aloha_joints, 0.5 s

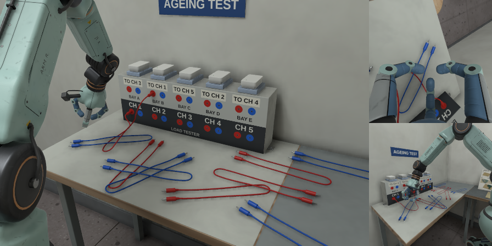R joints -33 29 99 36 36 -40, 390 400 109, -6 47 -88, 72 63 29, 26, tips 0 -21 132, 18 11 133, -18 10 132. Torso joints 218. Base. Camera -153 -468 546, 71 56 -43, 61 -79 -3
[-0.582, 0.511, 1.725, 0.623, 0.636, -0.706, 0.19, 0.000, -0.021, 0.132, 0.018, 0.011, 0.133, -0.018, 0.010, 0.132, 0.218, 0.000, 0.000, 0.000]

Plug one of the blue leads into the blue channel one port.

[-0.578, 0.865, 1.277, 0.608, 1.113, -1.112, 0.19, 0.000, -0.021, 0.132, 0.018, 0.011, 0.133, -0.018, 0.010, 0.132, 0.218, 0.000, 0.000, 0.000]
